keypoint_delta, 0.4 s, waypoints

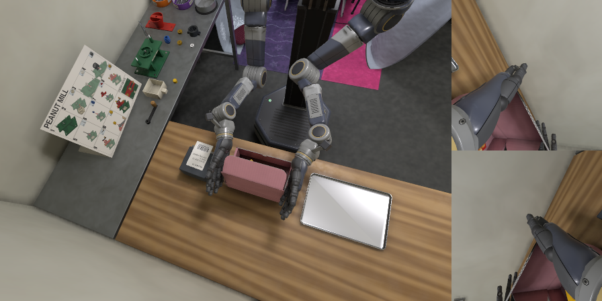R -86 770 212, 58 -12 -81, -73 36 -58, 30, tips 55 104 74, 26 143 97, 4 154 102, -18 142 101, -39 122 86. L 32 770 172, -96 -12 -25, -20 -35 92, 30, tips 56 -104 74, 26 -143 96, 4 -154 102, -18 -145 97, -39 -121 88. Base. Camera 1008, -13 92 36, 99 14 0

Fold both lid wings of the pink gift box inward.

R517512514505490507497486499t500500500i500500500r500503495l498501496 L496512522501489509501484498t500500501i500500500m500501500r500501501l499498495 B500500500
